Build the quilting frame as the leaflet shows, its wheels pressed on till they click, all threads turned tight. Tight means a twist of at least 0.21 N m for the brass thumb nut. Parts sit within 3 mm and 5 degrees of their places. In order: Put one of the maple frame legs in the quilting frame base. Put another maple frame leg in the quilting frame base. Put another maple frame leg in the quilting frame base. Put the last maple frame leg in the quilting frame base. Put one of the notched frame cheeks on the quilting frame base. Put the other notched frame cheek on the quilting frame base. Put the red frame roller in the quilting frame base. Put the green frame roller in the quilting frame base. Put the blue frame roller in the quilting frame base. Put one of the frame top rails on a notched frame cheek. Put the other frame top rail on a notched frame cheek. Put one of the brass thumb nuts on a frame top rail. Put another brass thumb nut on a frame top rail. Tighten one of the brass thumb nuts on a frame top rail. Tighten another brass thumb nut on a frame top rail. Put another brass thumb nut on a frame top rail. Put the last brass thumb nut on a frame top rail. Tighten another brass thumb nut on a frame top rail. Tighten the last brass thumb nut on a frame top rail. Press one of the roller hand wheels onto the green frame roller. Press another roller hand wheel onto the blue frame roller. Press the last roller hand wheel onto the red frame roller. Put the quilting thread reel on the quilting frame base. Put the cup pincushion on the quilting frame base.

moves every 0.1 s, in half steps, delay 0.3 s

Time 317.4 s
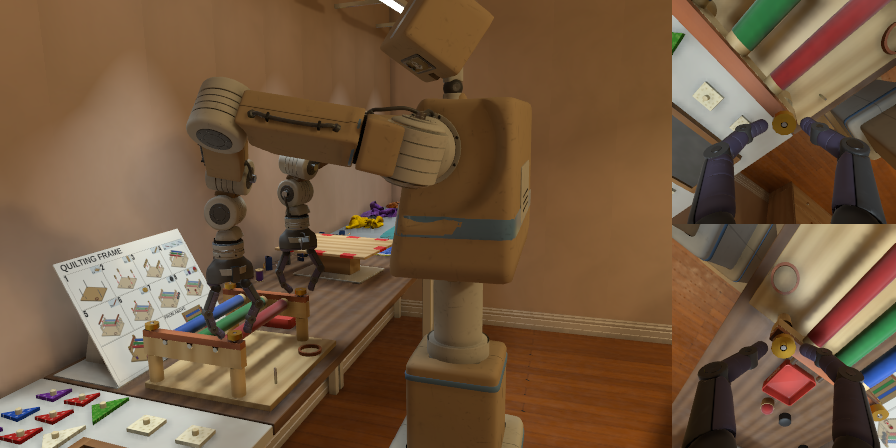C510 R475601574500600501407501464037t500473646i500526646e513507604 L447600505500600500580500560037t500527646i500473646e458498462

R503496501500376500500 L503498501500376500500
R504496500499378498500 L503498501500376500500
R504498500499378498500e499496494 L503496501500378500500
R503498501500376500500e499506503 L503496501498376501500
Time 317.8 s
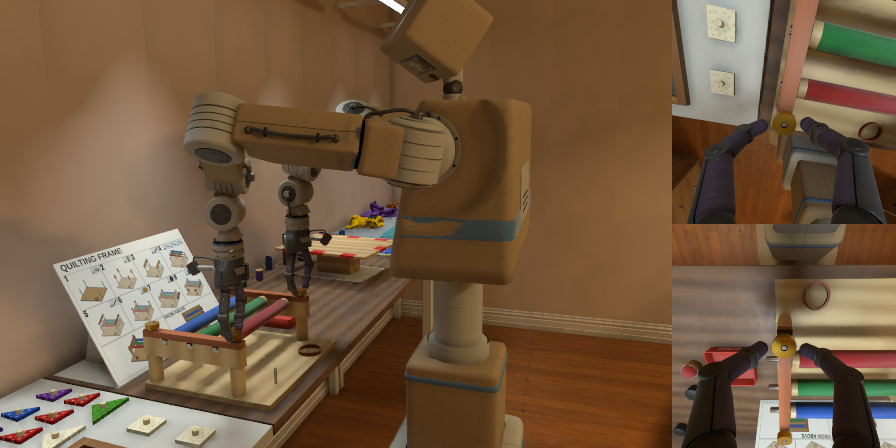C510 R475601574500600501469501405037t500473646i500526646e513502602 L447601504500600500504500600037t500527646i500473646e457503459

R504498503500378500500 L505496502498376501500e498510505
R503496501500378500500e499502498 L505498502500378500500e501500506
R503496501500376500500e499510503 L503498501500376500500
R504500500499376498500 L503498501500376500500e501500506
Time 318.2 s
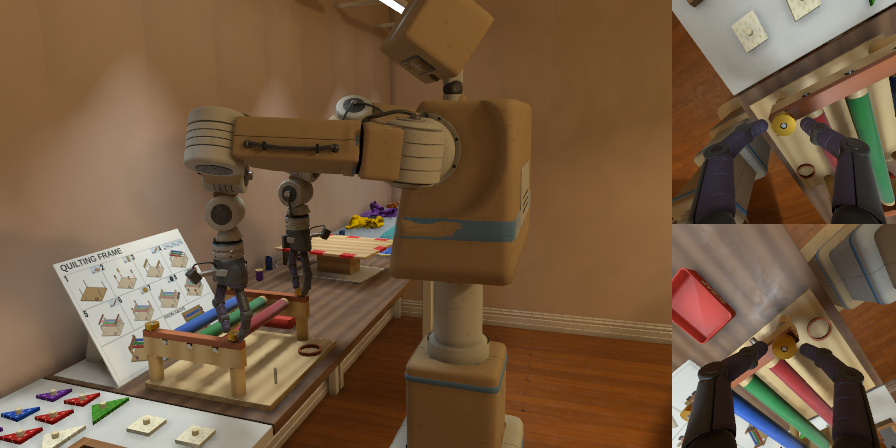C510 R475601574500600501553501415037t500473646i500526646e513499600 L447600504500600500426500567037t500527646i500473646e456507457

R503496501499378498500e500496496 L503494501500378500500
R504498500500376500500e499504498 L504498498500376500500e500498504
R503498501498376501500e499508503 L503498501500376500500
R503498501500378500500e499504498 L503496501500380500500e500500504
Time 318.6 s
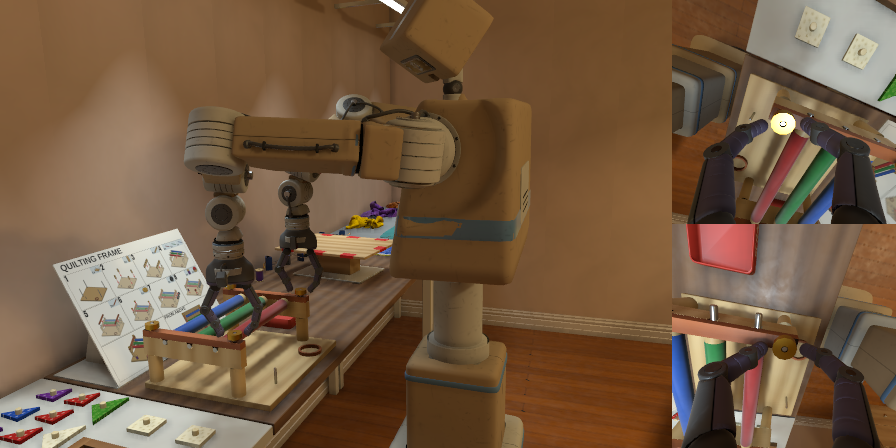C510 R475601574501600501599500487037t500473646i500526646e513499600 L447600505500600500401500486037t500527646i500473646e456507457

R503498501500376500500e499504498 L504496500500376500500e500502504
R503496501500376500500e499502498 L504496500500374500500e500498504
R504496503500378500500e500502500 L503496501500376500500e499500507
R504498503500376500500e499502498 L503498501500378500500
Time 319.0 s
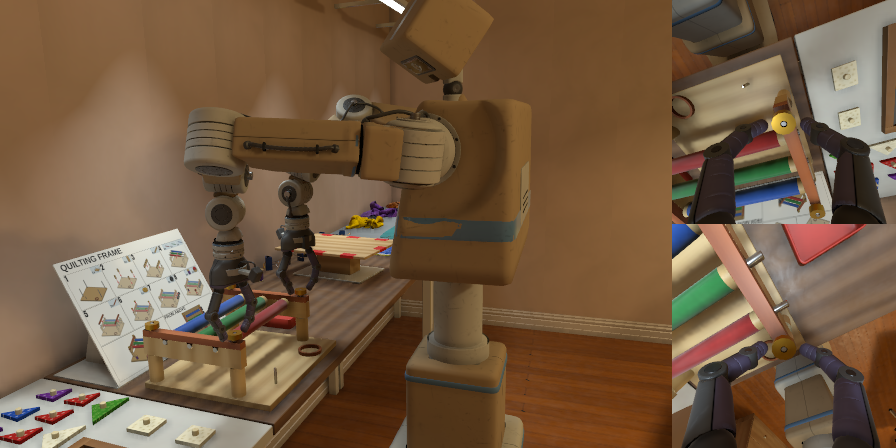C510 R475601574500600501573499568037t500473646i500526646e513499600 L447600504500600500448500414037t500527646i500473646e456508457

R503498501500374500500e498500496 L503498501500376500500e503502505
R504498500499384498500 L504498500500382500500
R504496500499426498500 L503496501500426500500
R504498500500470500500 L504498498500470500500
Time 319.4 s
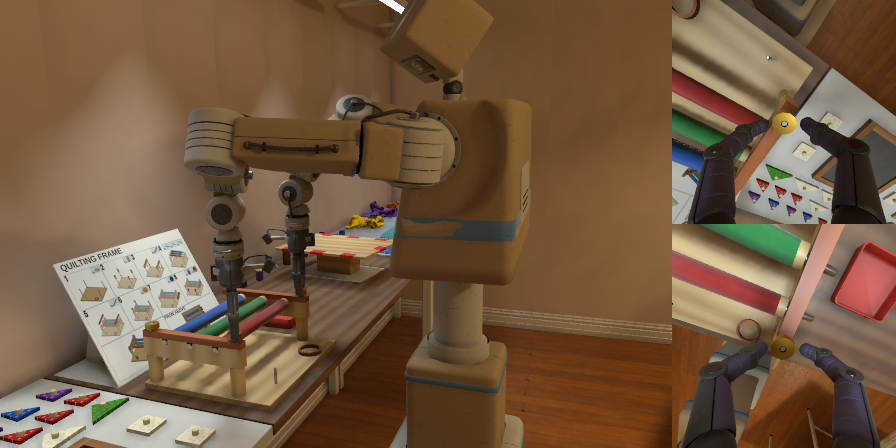C510 R475601574500600501494499600037t500473646i500526646e513499600 L447601505500600500533500406037t500527646i500473646e456508457

L502496499
L503496501
R503498501
R503504501t500506498i500491498 L504502503t500494498i500508498
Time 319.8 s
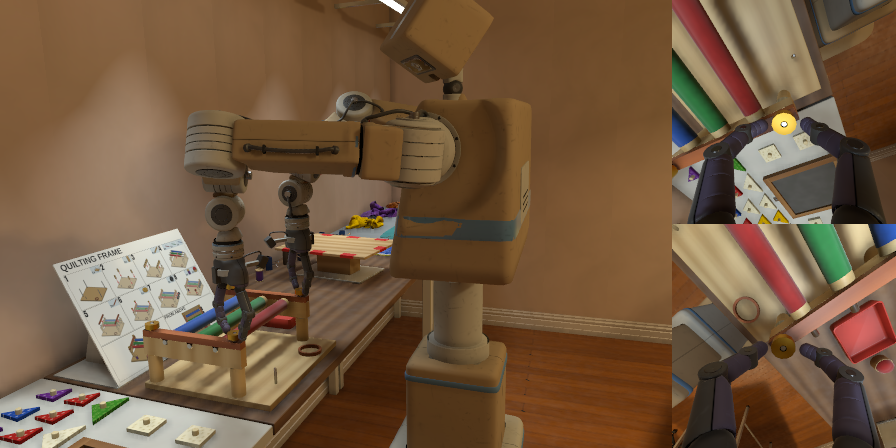C510 R475601574500600501451500587037t500473646i500526646e513497599 L447601504500600500571500429037t500527646i500473646e456509457

R503508501t500504500i500496500 L504508500t500495500i500504500
R503506501t500504501i500496501 L504508500i500503501
Rt500502501i500498501 Lt500497501i500502501
Rt500504500i500497500 Lt500496501i500503501
Rt500505498i500493498 Lt500499500i500501500
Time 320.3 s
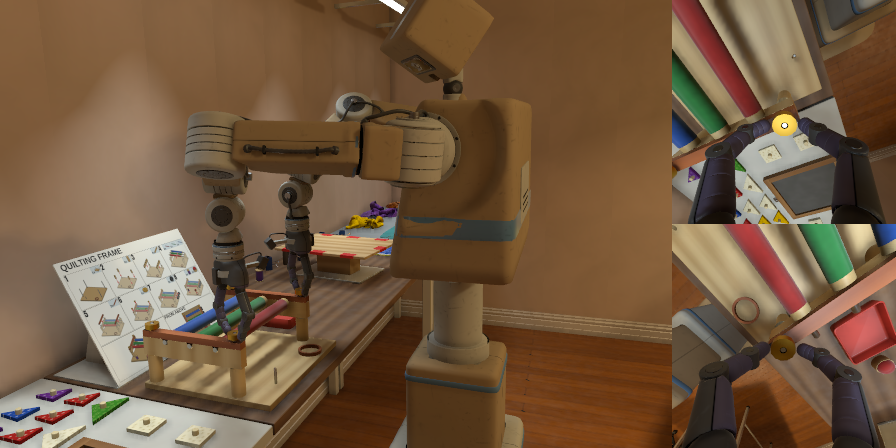C510 R475602574500600501452500588028t500477645i500521645e513498599 L447602504500600500570500429029t500523645i500478645e456509457

R503498501t500513495i500482493 Lt500492497i500511496
Rt500521491i500471486 Lt500484493i500524490
Rt500522490i500468484 Lt500477489i500533483
R503496501498508501500t500523490 L503496501500508500500t500478490i500531485
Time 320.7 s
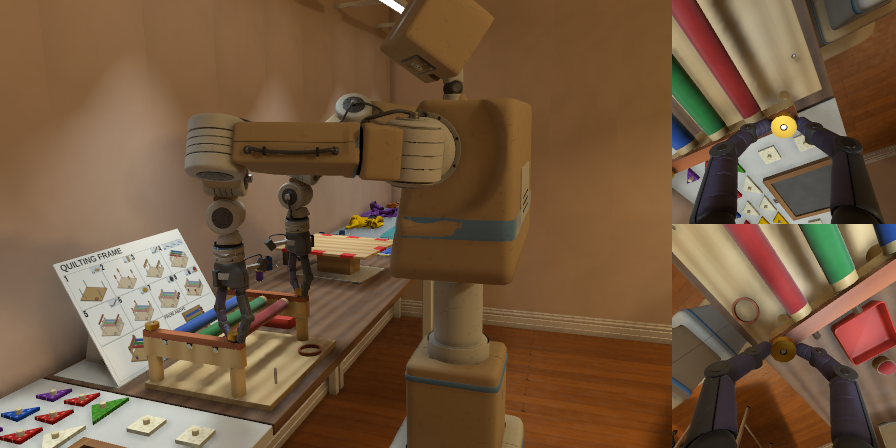C510 R475602574500600501452500588024t500479646i500520646e513498598 L447602504500600500570500429026t500521646i500479647e456510457

R503496501498548501500 L503496501500546500500t500477490i500532485
R503496501500592500500 L503496501501590502500e502480508
R503496501501614502500 L503496501501614502500
R503496501501618502500 L503494501500616500500
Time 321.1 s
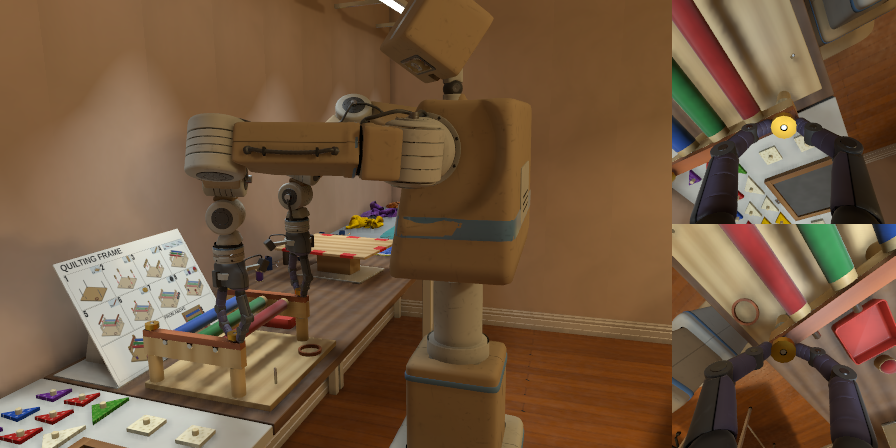C510 R475602574500600500457500590021t500480645i500518645e513499599 L447602504501600500566500425021t500519645i500481645e456510457

R503496501500622500500 L503496501498618501500
R503496501500620500500 L503496501500616500500e503478512
R503496501500624500500 L503496501500620500500
R503496501501622502500 L503496501500618500500
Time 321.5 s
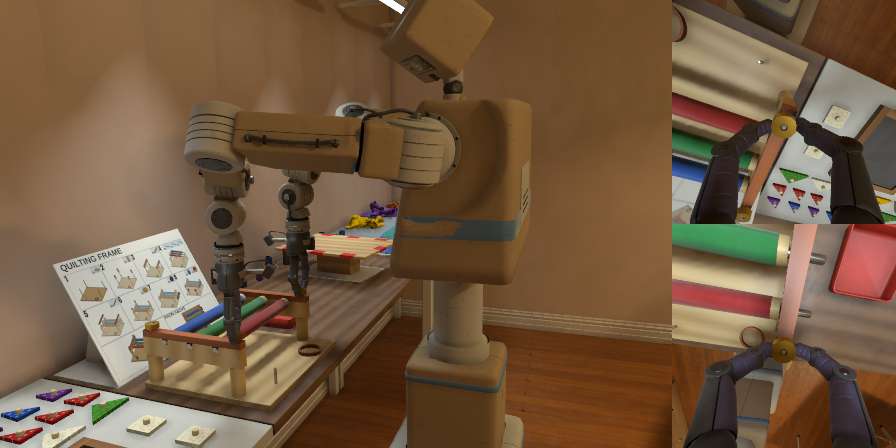C510 R475602574500600500535500594021t500480645i500518646e513503602 L447602504500600500494500400021t500519645i500481646e456506458

R503496501501620502500e501518502 L503496501500618500500
R503496501500622500500e498508496 L504496500500620500500e503494510
R503496501500620500500e498502496 L504494500501618502500
R503496501500622500500e499498494 L503496501501618502500e500502504
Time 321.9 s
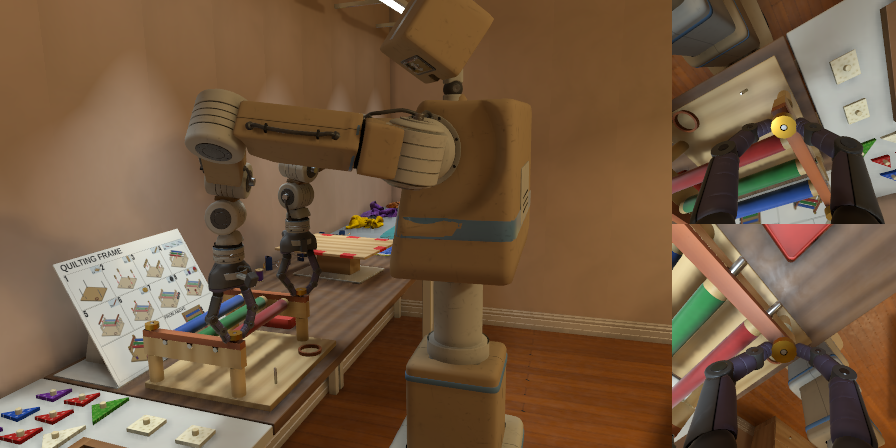C510 R475602574500600500594500533021t500481645i500518646e513509605 L447602504500600500421501439021t500519645i500481646e457502460

R503496501501622502500 L503496501498618501500
R503496501501622502500e497502495 L502494499498620501500e500504500
R501496502500622500500e497496495 L502494499500620500500
R501496502500624500500e498498492 L502496499500620500500e499504498
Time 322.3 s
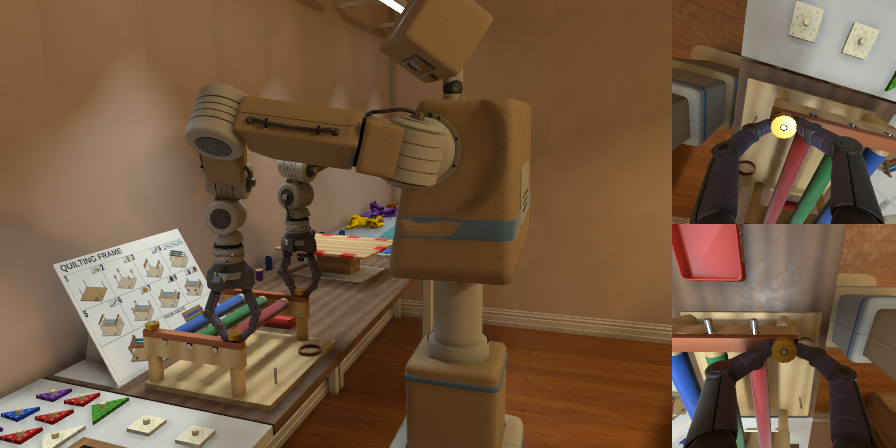C510 R475602574500600500586500450021t500481645i500519646e513510605 L447602504500600500402500518021t500519645i500481646e457500461

R503496501501622502500e498498496 L503496501501618502500
R503496501501620502500t500521491i500467484e498498496 L503494501501618502500e500502500
R501496502500620500500e498500496 L502494499500618500500e500506500
R503496501500622500500e498502496 L504496498500618500500t500478490i500533483e500510500
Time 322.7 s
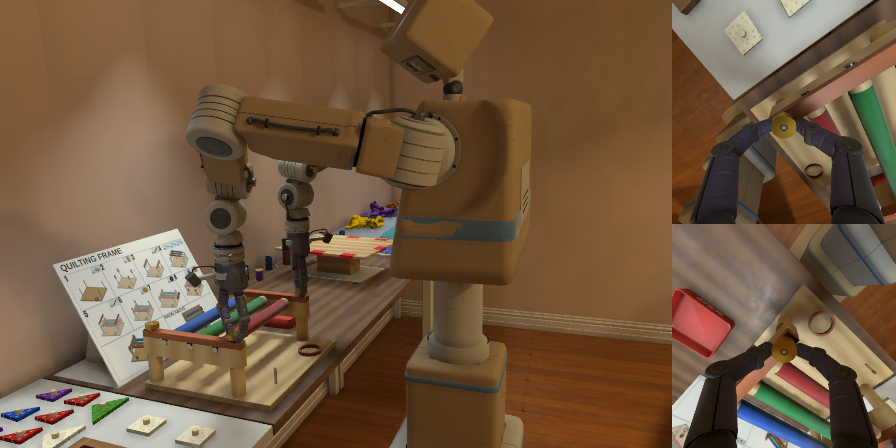C510 R475602574500600500516500401021t500481645i500519646e513510605 L447602504500600500449500586021t500519645i500481646e458500461

R501496502500620500500e498498496 L502496499500616500500
R503496501501622502500 L503494501500618500500t500478490i500531484e500498500
R503496501501622502500e499500498 L503494501500618500500
R503496501500622500500 L503496501500618500500
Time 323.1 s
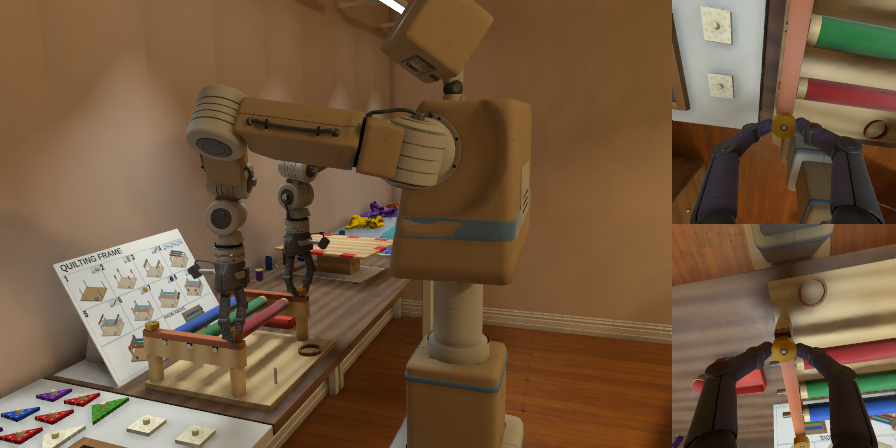C510 R475602574500600500436500424021t500481645i500518646e513510605 L447602504500600500530500595021t500519645i500481646e457500461

R503496501500618500500 L503494501500616500500
R504496503500612500500t500517493i500476489 L503494501500610500500t500484494i500523490
R504496503500572500500t500506498i500491497 L503494501500572500500t500495498i500509497
R503496501500530500500t500499500i500501500 L503494501500530500500t500501500i500499500
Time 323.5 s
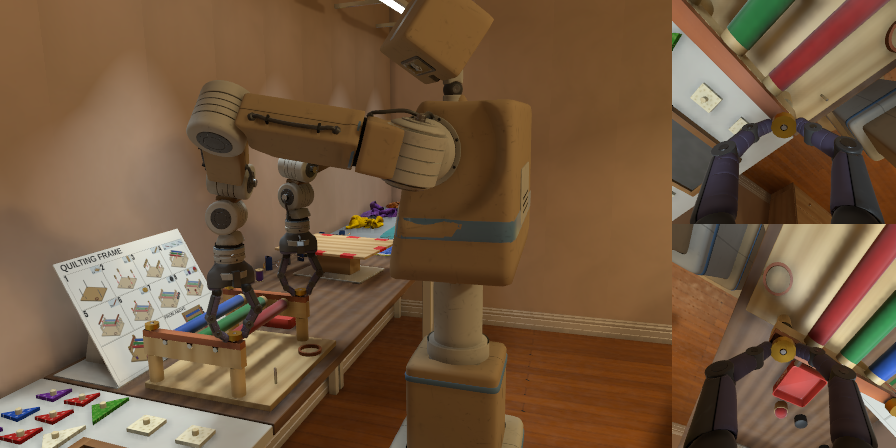C510 R475602574500600500400500500021t500480646i500518646e513511605 L447602504500600500591500540021t500519645i500481646e458499462

Rt500497500i500503500 Lt500503500i500497500
R504496500t500496500i500505500 Lt500504500i500495500
Rt500495500i500507500e496492495 Lt500505500i500494500
hold
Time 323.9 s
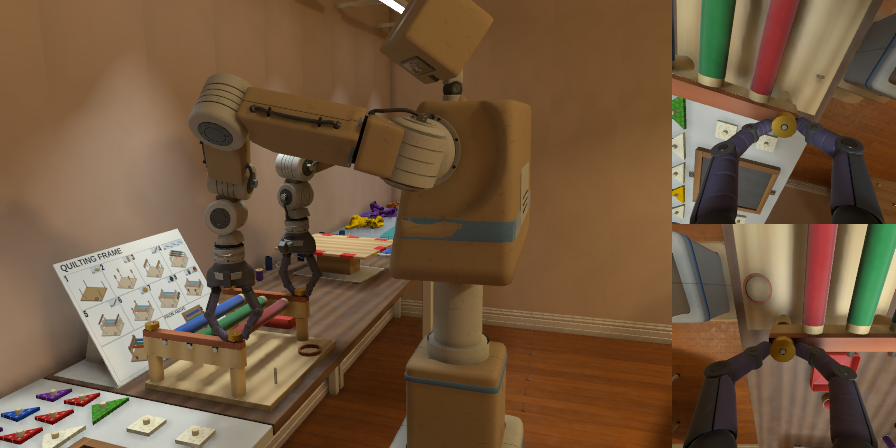C510 R475602574500600500409500542025t500478646i500519646e513514606 L447602504500600500600500499025t500522646i500480646e459496464

Rt500498500
R503496501500496500500 L504498498500496500500i500499500
R503490501500476500500 L504492498500476500500
R504486500500452500500e497474495 L503484501500452500500
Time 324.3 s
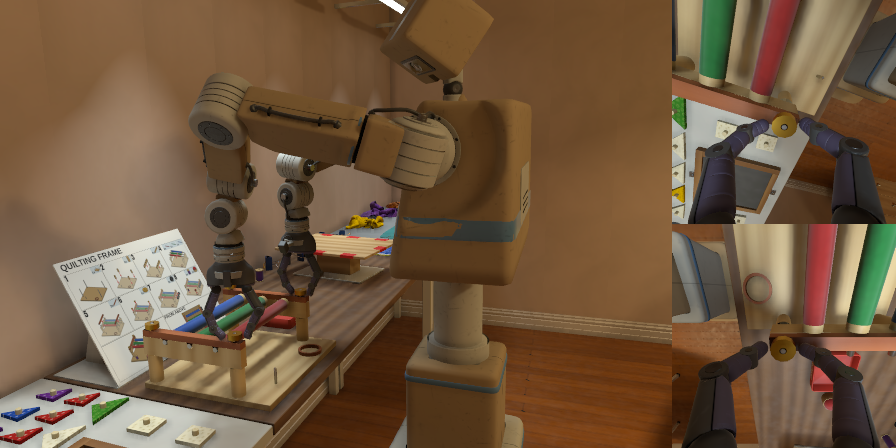C510 R475602574500600500409500542036t500473646i500526646e513513605 L447602505500600500600500499036t500527646i500474646e459496464

R504488500500420500500e498464492 L503486501500418500500
R504494500500394500500e498468487 L503494501500392500500
R503498501500380500500 L504498498500380500500
R503496501500376500500 L502496499501378502500
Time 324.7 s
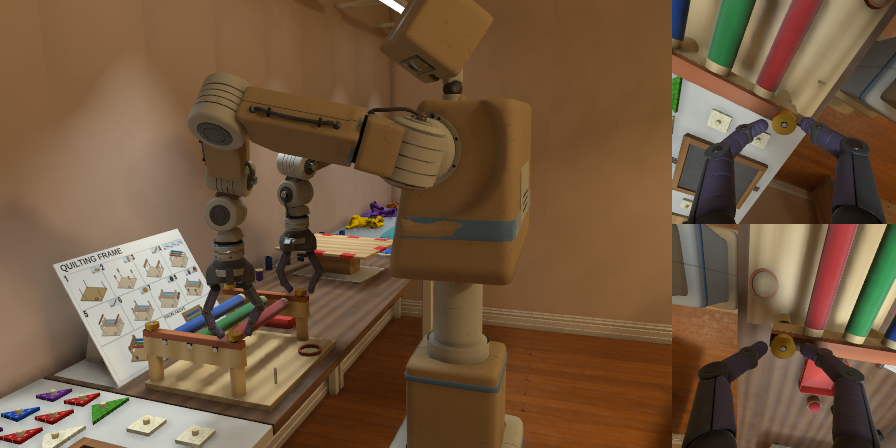C510 R475601574500600500402500519037t500473646i500527646e513511605 L447600505500600500597500523037t500527646i500474646e459496463

R503496501500376500500 L504498500500376500500
R504496500499378498500 L503498501500378500500
R503498501499376498500 L503498501500376500500
R503498501500376500500 L503498501498376501500e497514499
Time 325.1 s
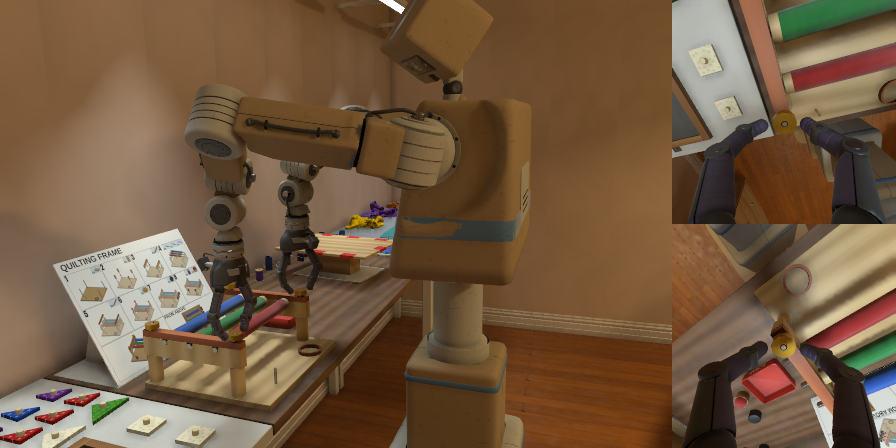C510 R475601574500600501421501439037t500473646i500527646e513505603 L447600504500600501547500588037t500527646i500474646e457500460

R504498500500378500500 L504496500498378501500
R504496500500378500500e499494494 L504496500500378500500
R503496501499378498500e499506503 L503496501500378500500
R504498503499378498500e499508503 L503498501500378500500e499510503
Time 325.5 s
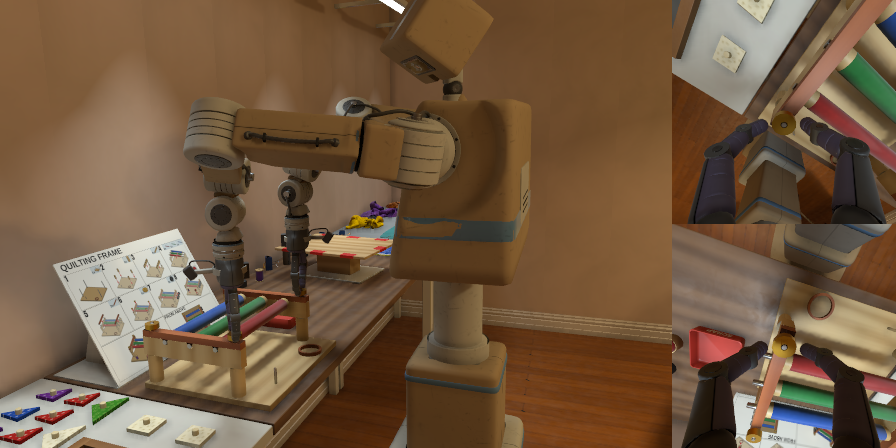C510 R475601574500600501498501400037t500473646i500527646e513500601 L447600504500600500461500592037t500527646i500474646e457504458

R503498501500378500500e499504498 L503498501500378500500
R503496501500378500500 L503496501500378500500e501498506
R504498500500376500500e499502498 L504496500500376500500
R503498501500378500500e499508503 L504496500500378500500e501502506
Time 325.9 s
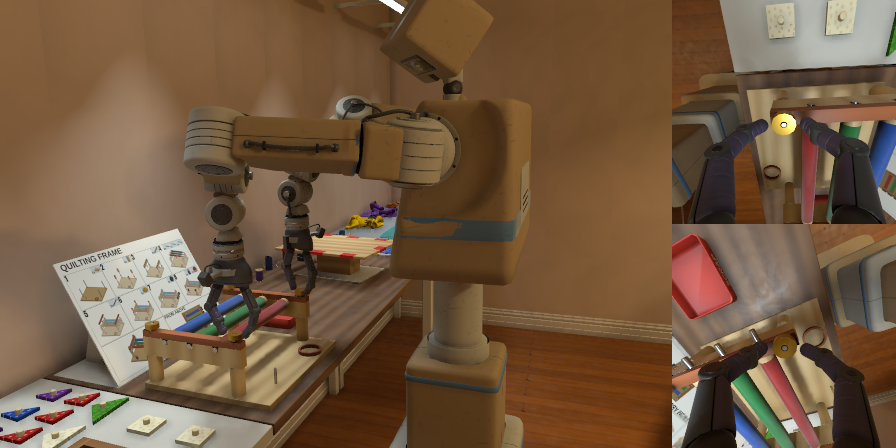C510 R475600574501600500575500434037t500473646i500527646e513499600 L447600504500600500404500530037t500527646i500474646e456507457

R503500501499376498500e498508501 L504498500500376500500e503502505
R503496501500376500500e499500498 L503496501500376500500e502500504
R504496500500376500500e499500498 L503498501500376500500e501500506
R503496501500378500500e500502500 L503498501500376500500
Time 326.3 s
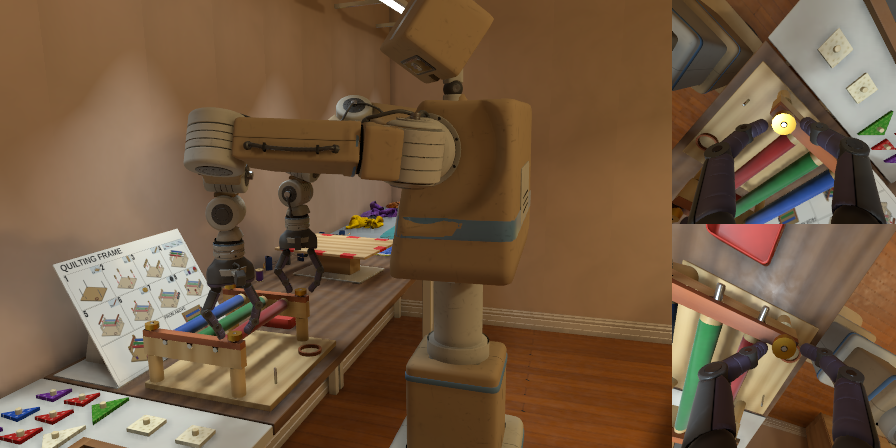C510 R475601574500600501599500516037t500473646i500527646e513499600 L447600504500600500416500445037t500527646i500474646e456508457

R503498501499378498500e498506501 L503496501500378500500e503500505
R503498501499378498500 L504498500500378500500
R503496501498378501500e499500498 L503496501500378500500e501498506
R504498503498384501500e500506504 L504498498500384500500
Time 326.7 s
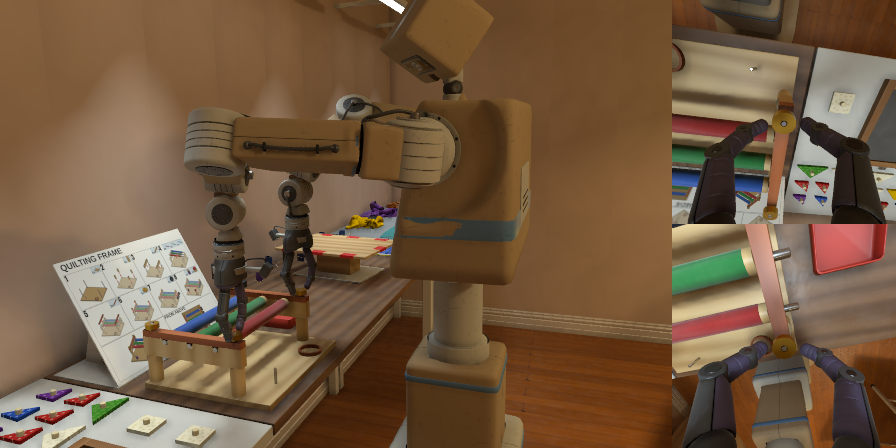C510 R475600574500600501550499586037t500473646i500527646e513499600 L447600504500600500490500400037t500527646i500474646e456508457

R504498500500426500500 L503496501500426500500
hold
Le500494504
hold
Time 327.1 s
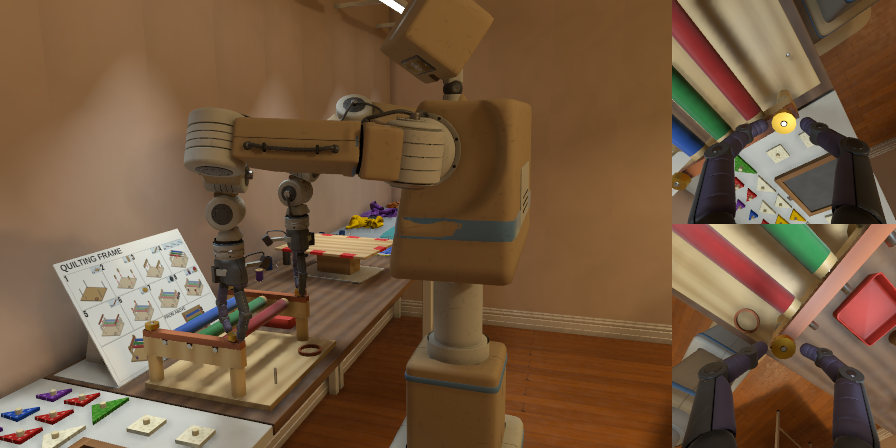C510 R475601574500600500471500596037t500473646i500527646e513499600 L447600504500600500566500425037t500527646i500474646e456508457

hold
R504506503t500501500 L503504501t500499500i500501500
R504510503t500506499i500492499 L503508501t500494499i500508498
R503508501t500505500i500496500 L503508501t500495500i500504500
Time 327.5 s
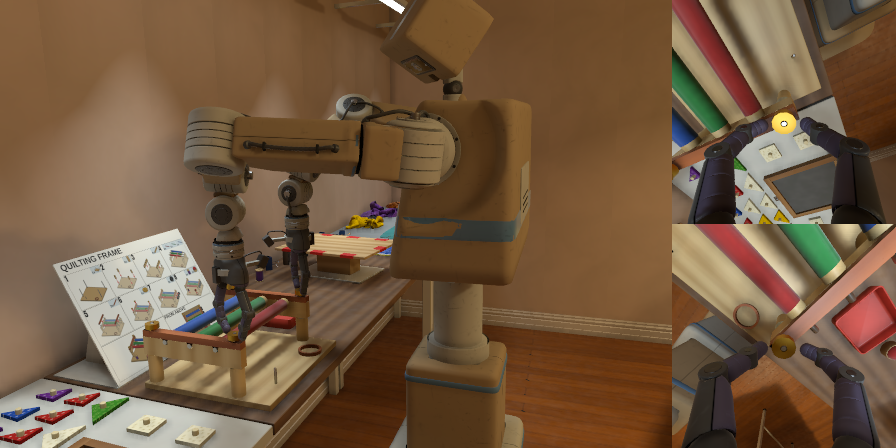C510 R475600574500600501466499594037t500473646i500527646e513499600 L447600504500600500570500429037t500527646i500474646e456507457

Rt500505500i500496500 Lt500495500i500504500
R504498500t500504501i500497501 Lt500496501i500503501
Rt500499500i500496500 Lt500501500
Rt500503499i500496499 L503496501t500492497i500511496
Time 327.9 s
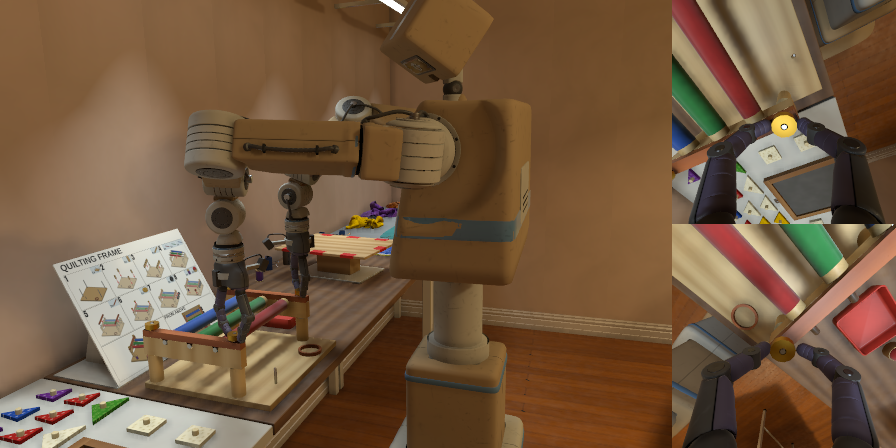C510 R475602574500600501466499594028t500477646i500522646e513500600 L447602504500600500570500429028t500522646i500478646e456509457

Rt500512495i500484494 Lt500483493i500524490
Rt500522491i500473487 Lt500476490i500532484
R503496501500506500500t500524490i500470485 L503496501500508500500i500530485
R503496501500546500500t500524490i500469485 L503496501500546500500t500477489i500532484
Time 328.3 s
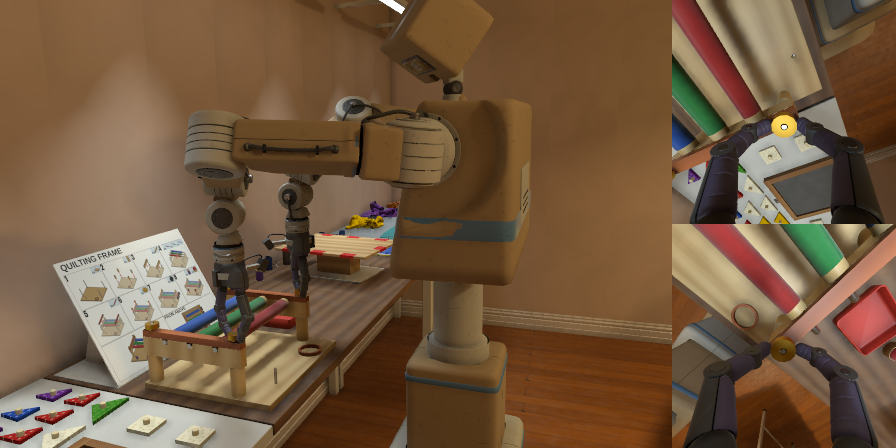C510 R475602574500600501466499594025t500478646i500520646e513500600 L447602504500600500570500429024t500521646i500480646e456509457

R503496501500590500500 L503496501500590500500
R504496503501614502500 L503496501501614502500t500477490
R504496503501618502500 L503494501500618500500e503474510
R503496501501616502500 L503494501500616500500
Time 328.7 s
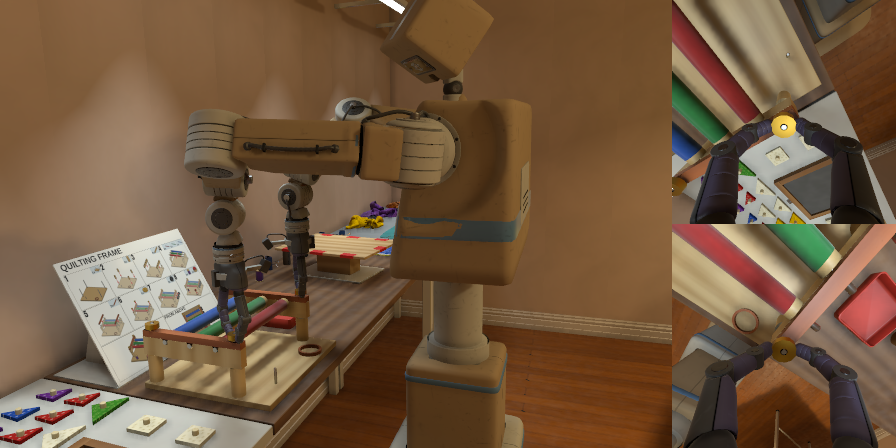C510 R475602574501600501486500599021t500481645i500519645e512501600 L447602504500600500553500415021t500519645i500481646e456508457

R503496501500620500500 L503496501498620501500
R503496501500620500500 L503496501500620500500
R503496501501620502500 L503494501500620500500e505478515
R504496503501616502500e501508502 L504494500500616500500
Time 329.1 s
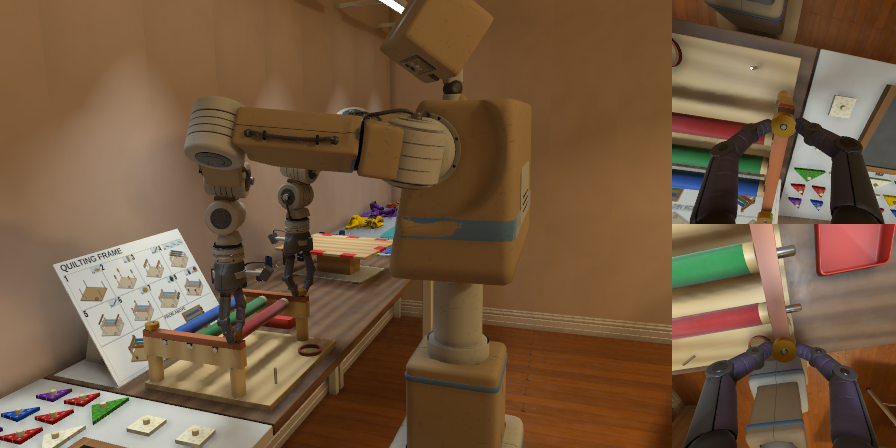C510 R475602574500600501564499577021t500481645i500519646e512506603 L447602504500600500473500404021t500519645i500481646e457504459

R503496501501616502500e499498498 L504494500501618502500e503492510
R503496501500618500500e499496494 L503494501500618500500e498508501
R503496501500618500500 L503496501500616500500
R503496501501618502500e499502498 L503496501500618500500e499502503
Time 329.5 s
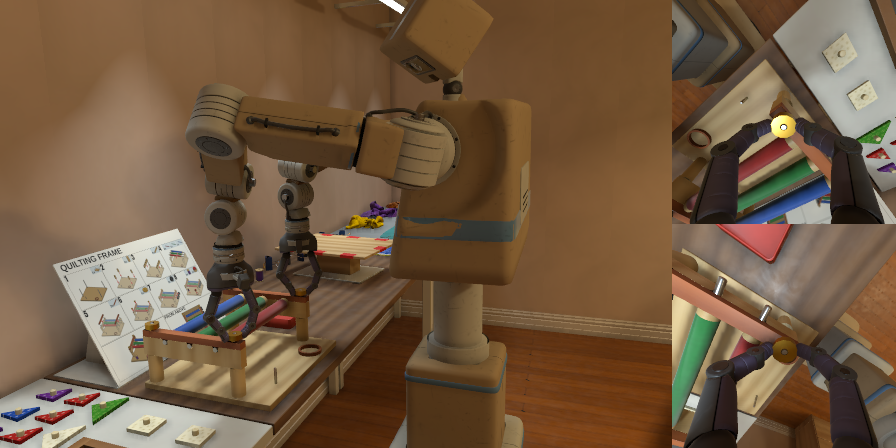C510 R475602574500600500600500502021t500481645i500519646e513510605 L447602504500600500410500457021t500519645i500481646e458500461

R503496501501618502500t500521490i500467483e498496496 L504494500501618502500
R503496501500618500500e498496496 L502494499501618502500e500500500
R503496501500618500500e498500496 L502494499500618500500
R503496501501618502500e498500496 L502494499500620500500e500504504
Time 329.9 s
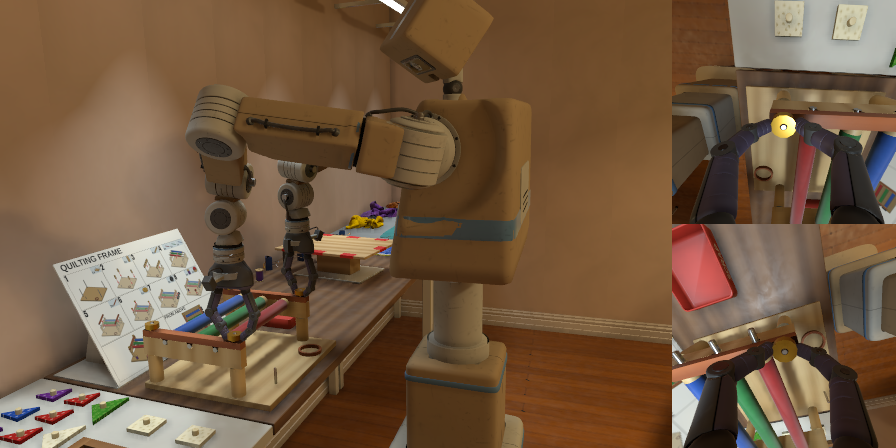C510 R475602574500600501567500426021t500482645i500519646e513511605 L447602505500600500408500539021t500519645i500481646e457500461

R503496501501616502500e499502498 L503494501500616500500
R503496501501620502500e498498496 L502494499500620500500e499508503
R503496501500620500500 L502494499501620502500
R503494501500618500500e498502496 L502494499501616502500e499506498
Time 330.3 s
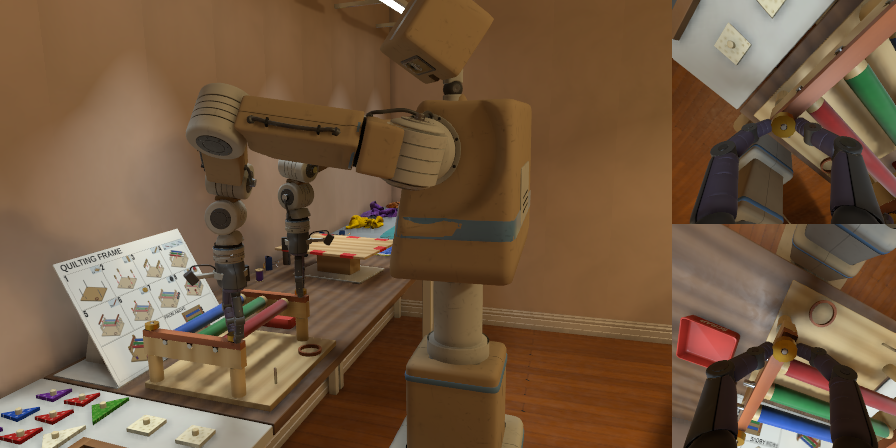C510 R475602574500600500491500400021t500482645i500519646e513510605 L447602505500600500468500595021t500519645i500481646e458500461

R501494502500620500500e499496494 L503494501500620500500
R501496502501620502500e497498495 L503494501500620500500e500504500
R503496501501620502500e499500498 L503494501500620500500
R503494501501618502500 L503494501500618500500
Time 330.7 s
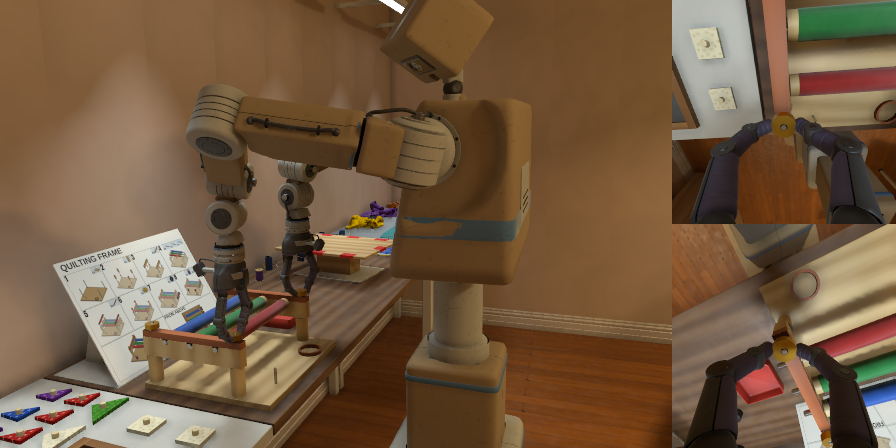C510 R475602574500600500419500441021t500481645i500519646e513511605 L447602504500600500549500587021t500519645i500481646e457500461

R501494502500610500500t500517493i500476489 L503494501500612500500t500483493i500525489
R504494503500572500500t500506498i500491497 L503494501500572500500t500494498i500509497
Rt500499500i500501500 Lt500501500i500499500
Rt500497500i500503500 Lt500503500i500497500
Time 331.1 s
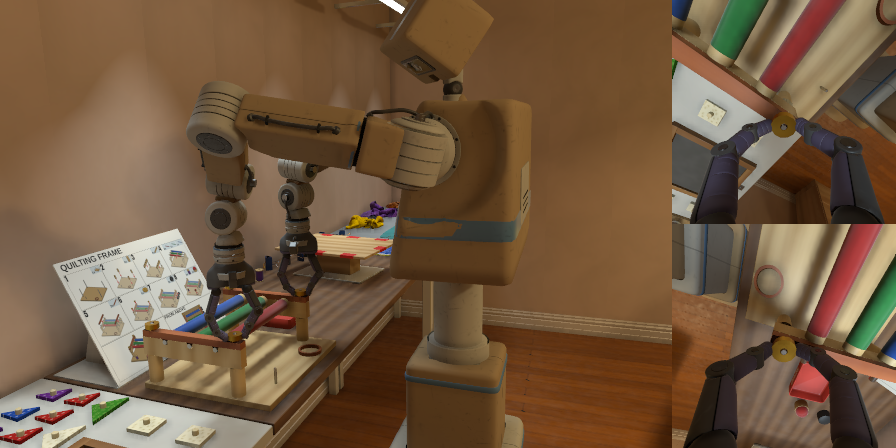C510 R475603574500600501402500522021t500481645i500519646e513511605 L447602504500600500598500521021t500519645i500481646e458499462

R503496501t500496500i500505500 Lt500504500i500495500
Rt500495500i500506500 Lt500505500i500494500
hold
hold
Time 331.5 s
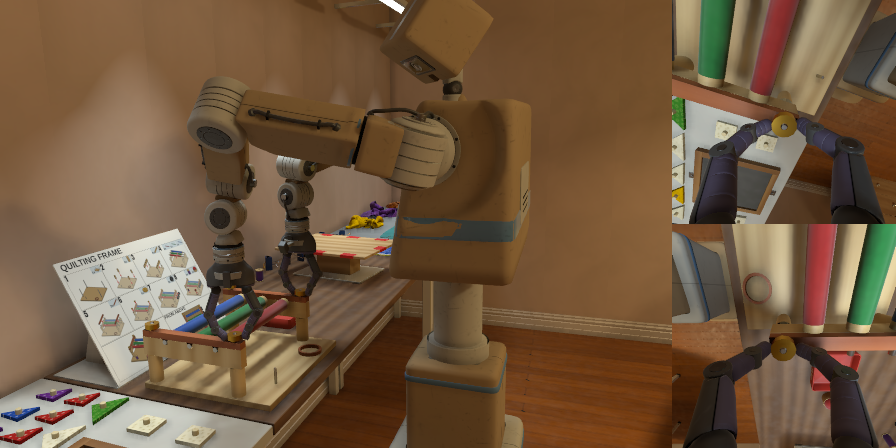C510 R475602574500600501409500542027t500477646i500521646e513513605 L447602504500600500600500499027t500522646i500479646e458497463

R504496500500496500500i500501501 L502496499500496500500i500499500
R504490500500478500500 L502490499500478500500
R504486500500452500500e499478494 L503486501501452502500
R503488501500418500500 L504488500501418502500
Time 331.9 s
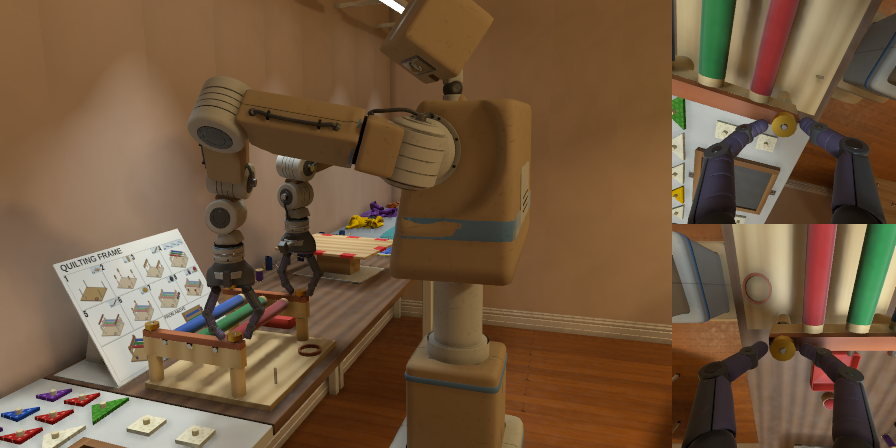C510 R475602574500600501409500542036t500473646i500526646e513513605 L447602505500600500600500499036t500527646i500473646e458497463

R503494501498392501500 L504494500500394500500
R503496501497378499500 L504496500499378498500
R503496501500380500500e499474489 L503496501500378500500
R504496498500376500500 L503498501500376500500
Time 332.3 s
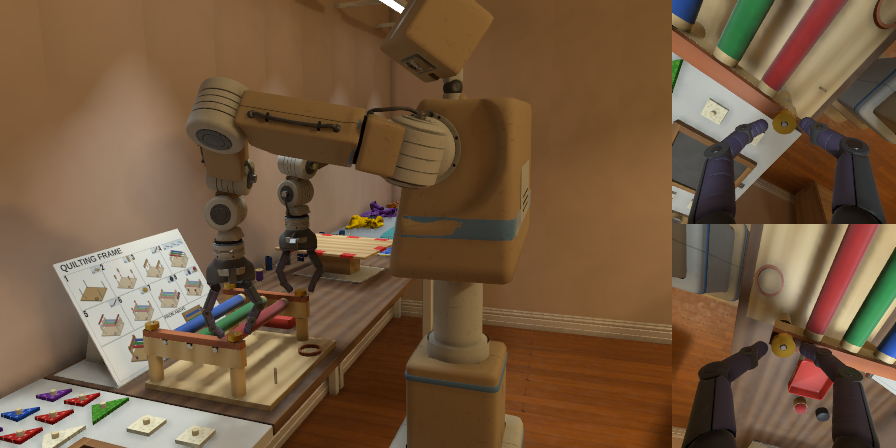C510 R475601574500600501400500500036t500473646i500526647e513509605 L447600505500600500591500541037t500527646i500473646e458498461

R504498500500378500500 L503498501500378500500
R504498500500378500500e499472480 L503498501498380501500
R503498501500378500500 L503496501498378501500
R503496501500376500500e499488489 L504496500500376500500
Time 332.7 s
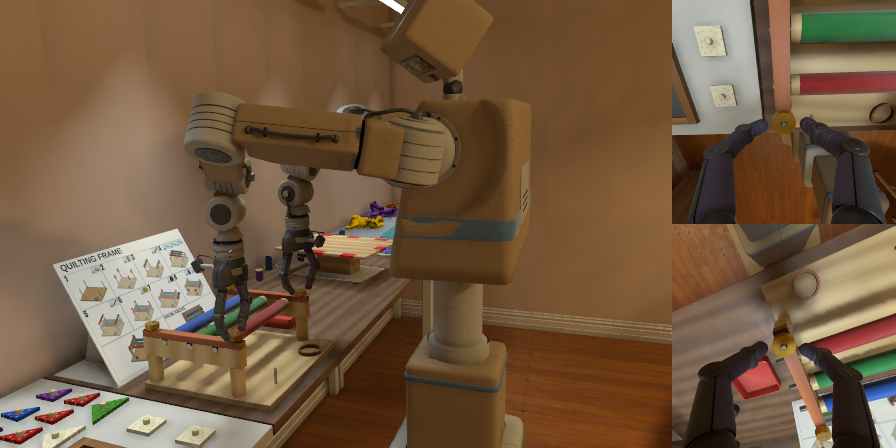C510 R475600574500600500436500423036t500473646i500526647e513504603 L447600504501600500527499596037t500527646i500473646e457503459

R503496501499378498500 L504498500500378500500e499510498
R503496501499378498500e500500496 L503498501500376500500e498500505
R505498502500378500500e499500498 L503496501498378501500
R504496503500378500500e498504501 L503494501500378500500e501498506
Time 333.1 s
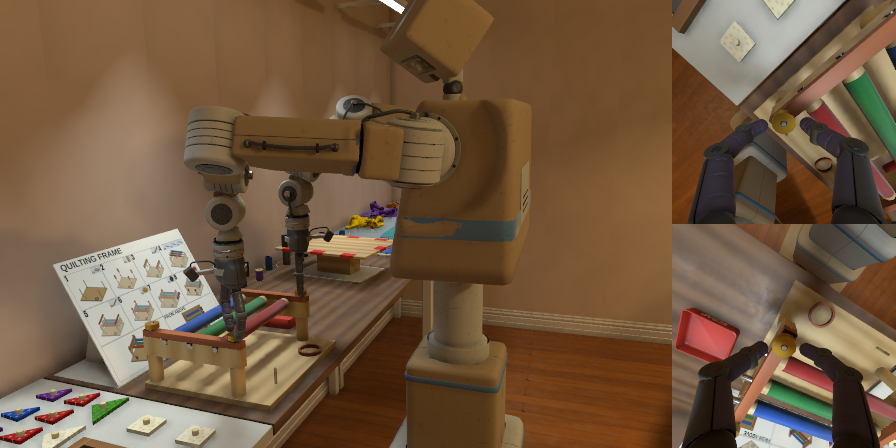C510 R475600574500600500518500402036t500473646i500526647e513499600 L447600504500600500443500582037t500527646i500473646e456507457

R504500503500378500500e498510501 L504500500500378500500
R503496501500376500500e499506498 L503496501500376500500e498500505
R504498498500374500500 L503496501500374500500
R504496498500376500500e498500496 L503496501500376500500e503496505
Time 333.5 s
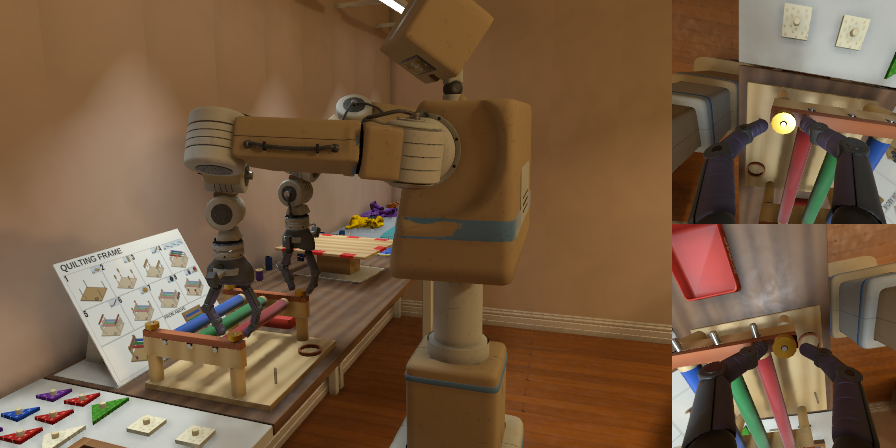C510 R475600574501600500587500451036t500473646i500526647e513499600 L447600504500600500400500509037t500527646i500473646e456507457

R503498501500378500500e499508503 L504498498500376500500
R504498503498378501500e499506503 L503496501500378500500e501498506
R504498503500376500500e499502498 L503498501500378500500e501500506
R503496501500376500500e498504496 L504498500500376500500
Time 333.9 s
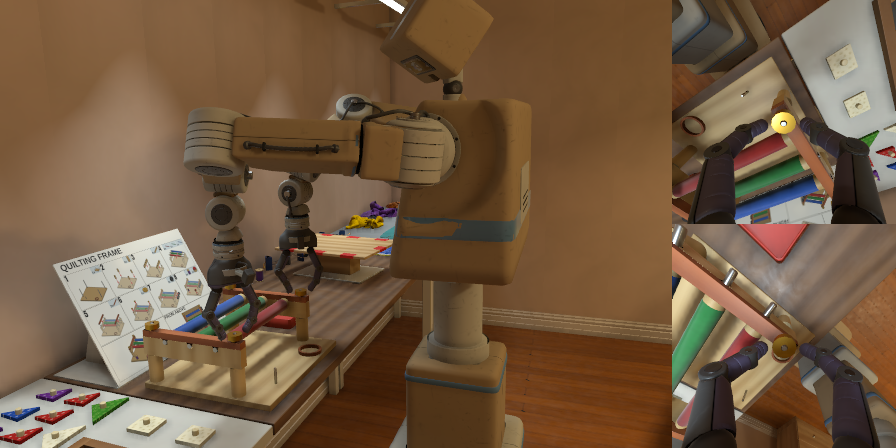C510 R475600574500600501593500537036t500473646i500526647e513499600 L447600504500600500430500428037t500527646i500473646e456508457

R504498500499376498500e498504496 L504496500500374500500e500502504
R504496500499378498500e499504498 L503496501500378500500e499500507
R503498501500386500500 L503496501500386500500e501496506
R503498501498426501500 L504498500500426500500
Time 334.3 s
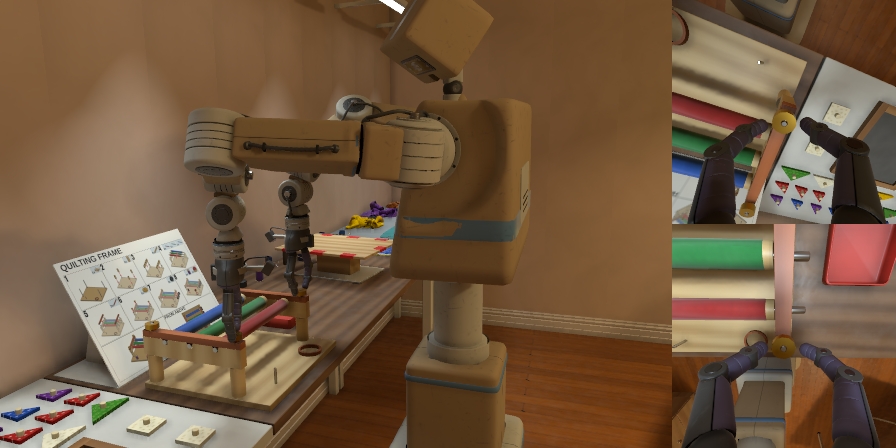C510 R475600574500600501530499595036t500473646i500526647e513499600 L447600504500600500512500401037t500527646i500473646e456508457

hold
R503496501500496500500
R503498501
L503496501500500500500
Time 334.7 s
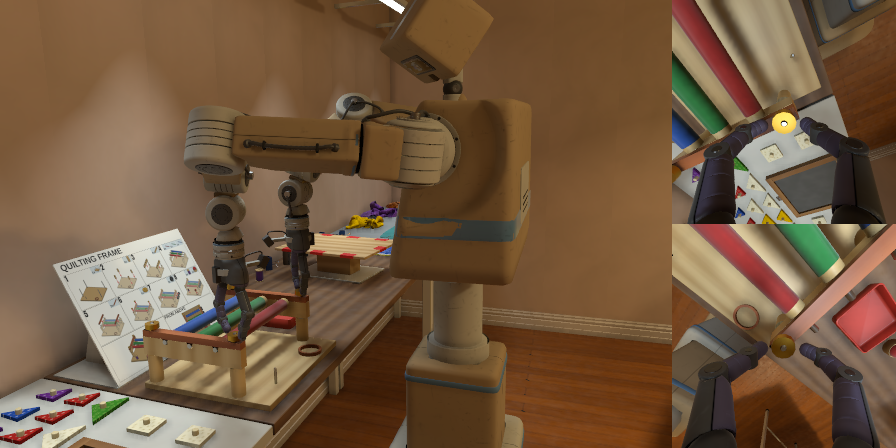C510 R475600574500600500466500594036t500473646i500526647e513498599 L447600504500600500570500428037t500527646i500473646e456507457

hold
hold
R504504500t500501500i500499500 L503504501t500497499i500504499
R504510500t500506500i500494500 L503510501t500489497i500515496
R503508501t500510500 L504508500t500490500i500510500
